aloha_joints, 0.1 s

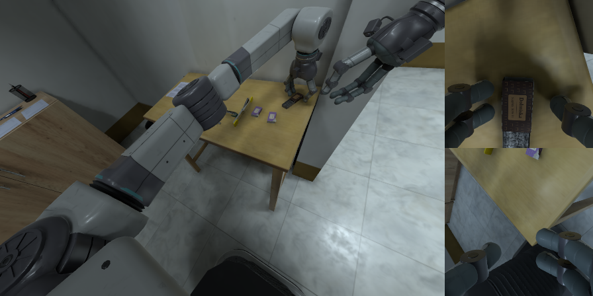R joints 100 11 -50 56 -82 106 -81, 670 30 181, -37 54 -76, 48 -59 -65, 30, tips 0 -24 146, 12 23 147, -12 23 147. L joints 107 10 -66 32 -115 91 -96, 848 136 22, 8 1 -100, -42 -91 -4, 49, tips 0 36 146, 12 -30 147, -12 -29 147. Torso joints 61. Camera 295 49 451, 39 46 -80, 50 -83 -23
[1.871, 0.178, -1.150, 0.561, -2.013, 1.595, -1.669, 0.39, 0.000, 0.036, 0.146, 0.012, -0.030, 0.147, -0.012, -0.029, 0.147, 1.752, 0.192, -0.867, 0.970, -1.425, 1.856, -1.410, 0.24, 0.000, -0.024, 0.146, 0.012, 0.023, 0.147, -0.012, 0.023, 0.147, 0.061]

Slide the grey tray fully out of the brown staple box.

[1.907, 0.191, -1.147, 0.589, -2.002, 1.639, -1.655, 0.37, 0.000, 0.032, 0.146, 0.012, -0.029, 0.147, -0.012, -0.030, 0.147, 1.752, 0.192, -0.867, 0.972, -1.425, 1.856, -1.409, 0.24, 0.000, -0.024, 0.146, 0.012, 0.023, 0.147, -0.012, 0.023, 0.147, 0.061]
